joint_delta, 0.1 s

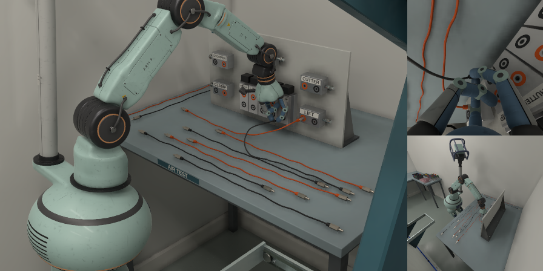R joints 6 32 87 2 38 -5, 591 -64 71, 23 -2 -97, 97 -3 23, 17, tips 0 28 100, 4 -5 139, -12 8 145. Torso joints 249. Base. Camera -644 -1115 778, 59 68 -43, 74 -67 -4

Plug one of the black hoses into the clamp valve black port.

R502519458503579467485t500500500i491504496m509494495
